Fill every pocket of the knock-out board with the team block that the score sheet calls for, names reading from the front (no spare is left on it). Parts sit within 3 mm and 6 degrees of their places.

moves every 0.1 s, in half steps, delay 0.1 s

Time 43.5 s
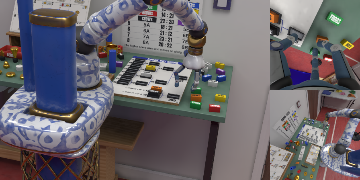C525 R571674635499600501596501472045t500440647i513508647m487508647e520569586

R628504501
R616510502498502496500
R595518504
R562520502
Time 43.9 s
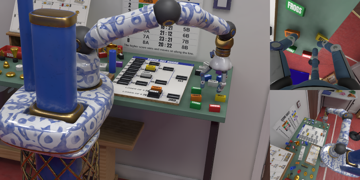C525 R600676635498600501595502470045t500440647i513508647m487508647e535592595

R531516502
R512506502
hold
hold
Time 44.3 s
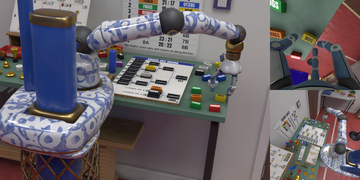C525 R606679635500600501595501470045t500440647i513508647m487508647e537595598

hold
R502510499
R502520499
R503524501
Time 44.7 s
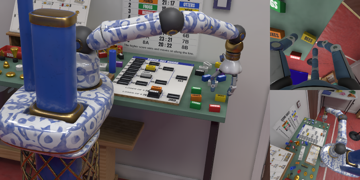C525 R607680635500600501595500470045t500440647i513508647m487508647e537596598

R501522502
R500518500
R499512498
hold
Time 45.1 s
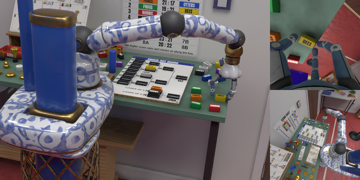C525 R607685635500600501595500470045t500440647i513508647m487508647e538599598

hold
hold
Rt500512500i495497498m505496498
hold
Rt500512500i495497498m505497498
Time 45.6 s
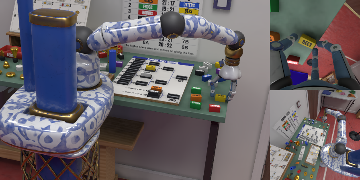C525 R607685635500600501595500470037t500446647i511507646m489507646e538599598

Rt500511499i495497498m505497498
Rt500512499i496496498m504496498
hold
Ri499495499m501495499
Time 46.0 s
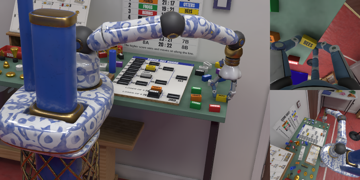C525 R607685635500600501595500470031t500451647i508507645m492507645e538599598

Rt500509499
hold
Ri500495499m500495499
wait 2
R493490505
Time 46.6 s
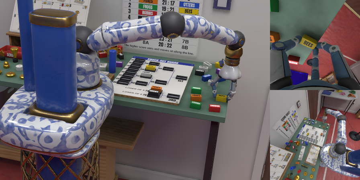C525 R607685635500600501595500470031t500451647i508507646m492507646e538599598

R486478512
R464460528
R439450547
R418456563
